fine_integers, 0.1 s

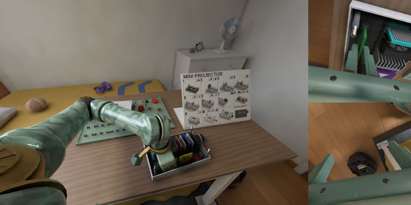R 401 -442 981, 0 0 -100, -56 83 0, 110. L 392 138 849, 20 -16 -97, 61 79 0, 9. Base. Head 36 35. Camera 184 51 1283, 66 47 -58, 58 -81 0
40135,-44189,98073,9167,-30012,-20,11000,39240,13778,84925,9390,27438,-1233,937,0,0,0,6196,6173

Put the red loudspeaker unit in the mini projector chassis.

40133,-44192,98079,9166,-30015,-19,11000,39874,14590,88043,9463,27449,-1211,968,-1,5,-2,6194,6175
